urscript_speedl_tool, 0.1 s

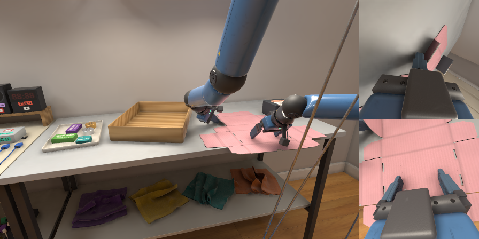R 341 360 802, -10 72 69, 99 0 14, 94. L 168 365 989, 54 65 53, 47 -76 46, 0. Base. Camera 1121, -1 34 94, 100 3 0

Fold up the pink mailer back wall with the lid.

speedl(in_tool([0.000, 0.000, 0.000, 0.00, 0.00, 0.00]), a=5) # right
rq_move(0) # right
speedl(in_tool([-0.049, 0.010, 0.018, -0.17, -0.17, 0.13]), a=5) # left
rq_move(254) # left
set_base([0.000, 0.000, 0.00])
